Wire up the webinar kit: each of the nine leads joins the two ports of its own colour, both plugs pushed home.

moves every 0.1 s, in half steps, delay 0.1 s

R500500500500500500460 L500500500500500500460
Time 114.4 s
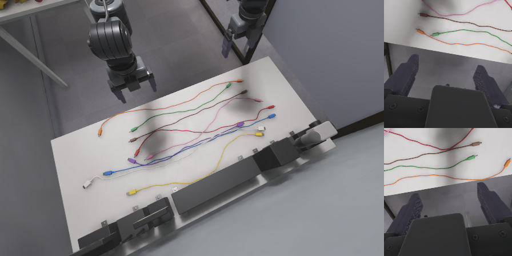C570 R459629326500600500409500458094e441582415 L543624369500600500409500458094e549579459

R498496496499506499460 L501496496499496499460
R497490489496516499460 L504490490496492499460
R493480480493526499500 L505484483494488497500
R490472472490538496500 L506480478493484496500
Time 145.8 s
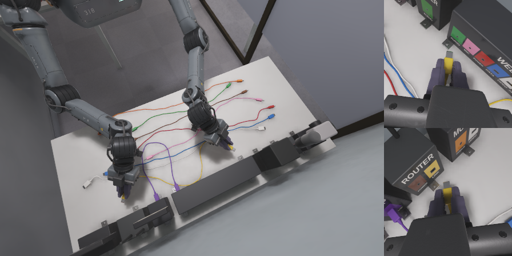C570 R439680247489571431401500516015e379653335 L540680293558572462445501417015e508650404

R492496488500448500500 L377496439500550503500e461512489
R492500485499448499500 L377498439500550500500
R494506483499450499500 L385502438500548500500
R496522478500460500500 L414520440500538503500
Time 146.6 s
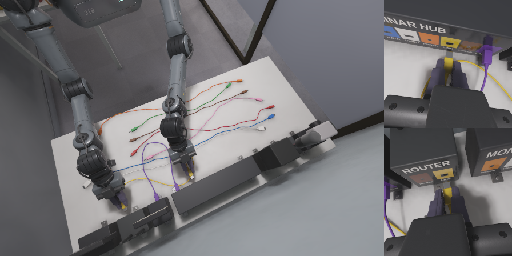C570 R439686237530571437409501458015e382666351 L503686268529573438409500458015e490647392

hold
hold
L501502501
hold
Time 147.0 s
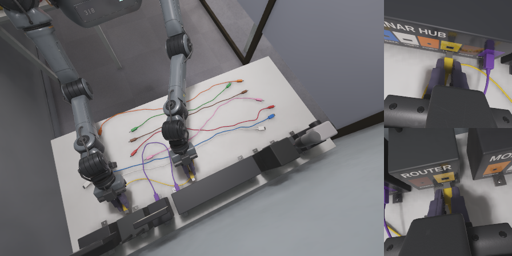C570 R439686237529571437409501458015e382665350 L503687267529573438409500458015e490646392

L501498499
hold
hold
R504500496499500501500 L500498497499502501500
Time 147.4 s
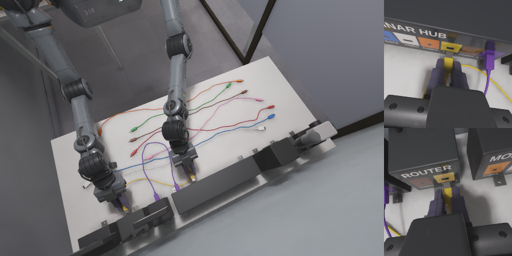C570 R439686236529571436409501458015e382665350 L503687267529573438409500458015e490646392

R508500491 L502498491497506500500
R508500488 L505498488
R508498486 L508498488
R506496484499500499500 L508496486
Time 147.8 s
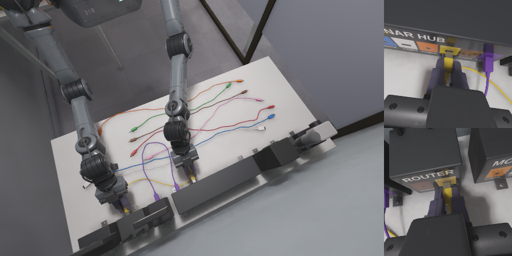C570 R441687234529571436409500458015e383664349 L504686265527572436408500460015e490645391

R508494483496500499500 L509494484497500500500
R510490480494500497500 L510490480496500499500
R513486474 L513486477494500497500
R516482471494500497500 L517484472
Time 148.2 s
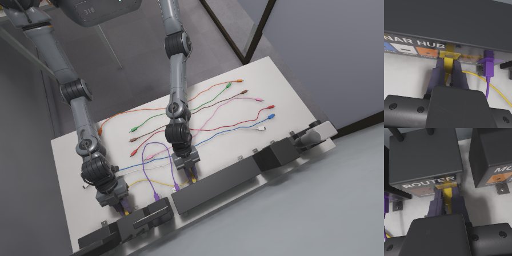C570 R442687232529571436409500459015e385661346 L505686263527572436408500461015e489640388

R516480468 L518480468491498498500
R518478462493500496500 L518478468
R519476458491500495500 L520476467
L521476465
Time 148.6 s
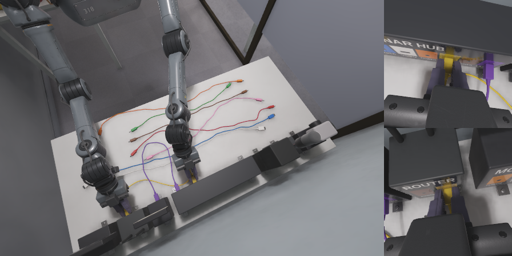C570 R442687232529571436409500458015e385660344 L505687263527572436408499460015e488638386

R519474458 L522476464
L522476464490500496500
R521476459
hold
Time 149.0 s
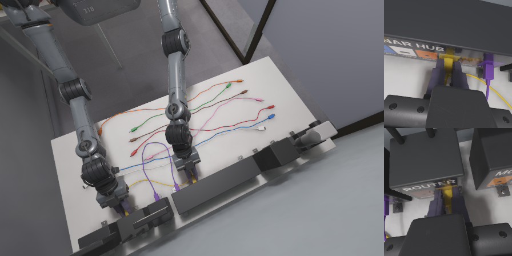C570 R442687232529571436409500458015e386659344 L505687263527572436408499460015e488637385

hold
R514484472494500497500 L516482477494500497500
R508490486496500499500 L509490487496500499500
R504496496499500499500 L504496496499500499500
R501500501500500500500 L499500501500500500500
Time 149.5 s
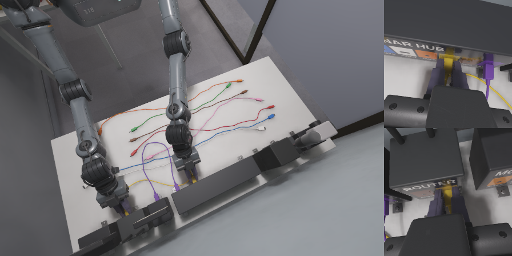C570 R442686232529571435409499458015e385661346 L505687263527572436408499460015e489641388

R500502503 L500502503
hold
hold
R502502504501500501510 L499502504501500501510
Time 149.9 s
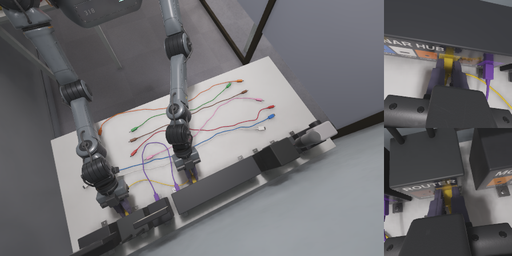C570 R442687232529570435409499458014e384662346 L505687263527572436408499461015e489642389

R502502504501500501508 L499502504501500501508
hold
hold
R499502504
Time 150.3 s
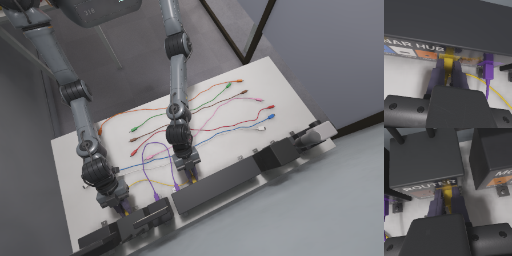C570 R442687232529571435409499458021e384662346 L505687263527572436408499461015e489642389

hold
hold
hold
R499494504 L499490504
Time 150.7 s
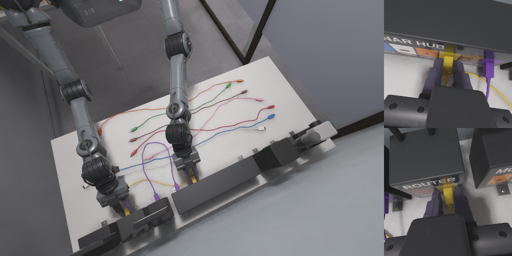C570 R442687232529571436409499458022e384662347 L505687263526572436408499461023e489642389

R496482510 L493474513
R487474520500502500500 L506468532500492500500
R474468531501508499500 L532470554501478499500
R461474537503518500512 L565480568503466500507
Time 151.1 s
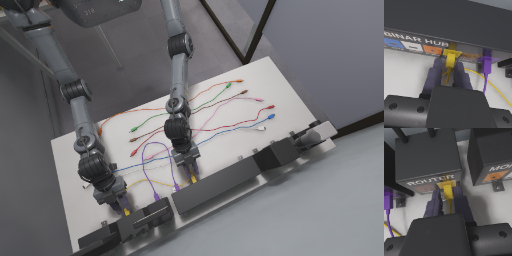C570 R440682235528571435409499459022e383664348 L506681268530572438410499456023e491646392

R449486538503530503500 L589494571501458501500
R441498538503538503500 L604502571501452501500
R436502537503540500500 L606504570504450501500
R436504537503540500500 L604504571504452501500
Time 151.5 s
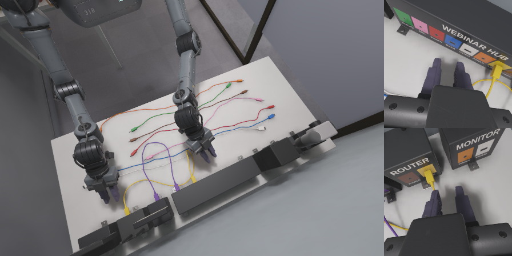C570 R428680244512572432402499482033e373667351 L526680284547574452429499429029e500651400

R436504537504540501500 L604504571501452501500
R435506535506540500500 L606502570501452501500
R435504535504540498500 L604502571501452501500
R436504534503540500500 L602504569501452501500
